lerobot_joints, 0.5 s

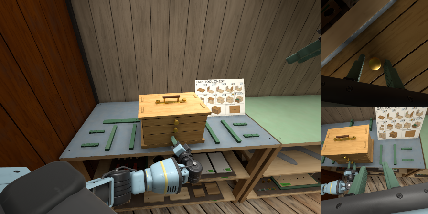R joints 117 12 -47 45 78 -89 -15, 662 -103 534, 46 51 -72, 75 -67 0, 34. L joints 53 11 -60 68 -45 -90 -137, 617 237 65, 70 71 -11, -36 48 80, 42. Torso joints 492. Base. Head 30 31. Camera 125 46 600, 74 44 -51, 51 -86 0
{"right_j1.pos": 117.4, "right_j2.pos": 12.1, "right_j3.pos": -47.2, "right_j4.pos": 44.8, "right_j5.pos": 77.6, "right_j6.pos": -89.0, "right_j7.pos": -15.0, "right_grip.pos": 31, "left_j1.pos": 52.8, "left_j2.pos": 11.3, "left_j3.pos": -59.6, "left_j4.pos": 67.6, "left_j5.pos": -44.6, "left_j6.pos": -90.2, "left_j7.pos": -136.6, "left_grip.pos": 38, "t1.pos": 492.2, "forward.pos": 0.0, "left.pos": 0.0, "turn_left.pos": 0.0, "pan.pos": 30.5, "tilt.pos": 30.8}

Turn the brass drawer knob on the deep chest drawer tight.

{"right_j1.pos": 117.3, "right_j2.pos": 12.1, "right_j3.pos": -47.2, "right_j4.pos": 44.8, "right_j5.pos": 77.6, "right_j6.pos": -88.9, "right_j7.pos": -15.1, "right_grip.pos": 31, "left_j1.pos": 45.2, "left_j2.pos": 13.3, "left_j3.pos": -49.6, "left_j4.pos": 76.7, "left_j5.pos": -49.7, "left_j6.pos": -79.5, "left_j7.pos": -89.9, "left_grip.pos": 38, "t1.pos": 492.3, "forward.pos": 0.1, "left.pos": 0.0, "turn_left.pos": 0.0, "pan.pos": 30.4, "tilt.pos": 30.8}
